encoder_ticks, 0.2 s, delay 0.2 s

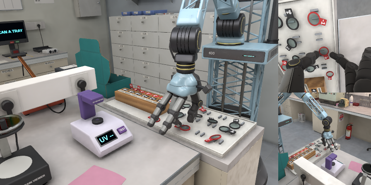R joints -5 47 7 88 -7 45 31, 801 121 58, 0 0 -100, 96 -29 0, 32, tips 0 -29 176, 30 123 159, 0 27 178, -30 125 157. Torso joints 596. Camera 1427 468 430, -70 -62 -35, -65 76 -5
1996,2579,2128,3052,1968,2563,2401,32,0,-29,176,30,123,159,0,27,178,-30,125,157,596

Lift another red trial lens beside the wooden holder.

1995,2586,2126,3056,1968,2551,2401,32,0,-29,176,30,125,157,0,26,178,-30,125,157,596
